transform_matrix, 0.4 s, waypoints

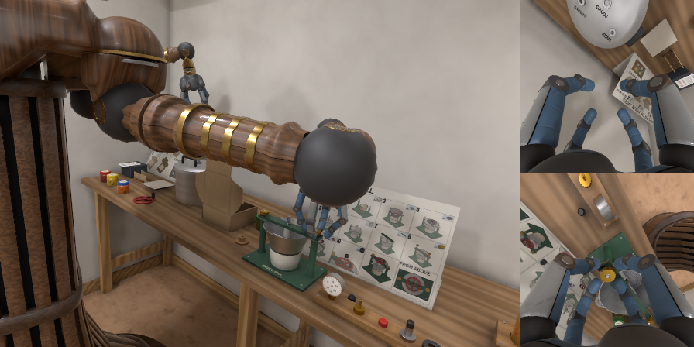R 558 -390 947, -1 0 -100, -39 92 1, 42, tips 0 -31 179, 31 0 179, 0 31 179, -31 0 179. L 607 545 1229, 29 17 -94, -93 -17 -32, 69, tips 0 45 179, 45 0 179, 0 -44 179, -44 0 178. Base. Camera -72 -902 1304, 60 76 -25, 80 -60 8
right matrix: -0.921 -0.389 -0.006 0.558 -0.389 0.921 0.003 -0.390 0.004 0.005 -1.000 0.947; gripper: 0.042; thumb: 0.000 -0.031 0.179; index: 0.031 0.000 0.179; middle: 0.000 0.031 0.179; ring: -0.031 0.000 0.179
left matrix: 0.219 -0.931 0.293 0.607 -0.970 -0.175 0.170 0.545 -0.107 -0.321 -0.941 1.229; gripper: 0.069; thumb: 0.000 0.045 0.179; index: 0.045 0.000 0.179; middle: 0.000 -0.044 0.179; ring: -0.044 0.000 0.178
base: 0.000 0.000 0.000

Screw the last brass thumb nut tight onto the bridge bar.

right matrix: -0.401 -0.916 -0.001 0.557 -0.916 0.401 0.002 -0.390 -0.002 0.001 -1.000 0.948; thumb: 0.000 -0.030 0.178; index: 0.030 0.000 0.178; ring: -0.030 0.000 0.178
left matrix: 0.219 -0.931 0.293 0.607 -0.970 -0.175 0.169 0.545 -0.106 -0.321 -0.941 1.229; thumb: 0.000 0.044 0.179; index: 0.045 0.000 0.178; middle: 0.000 -0.045 0.178; ring: -0.044 0.000 0.179
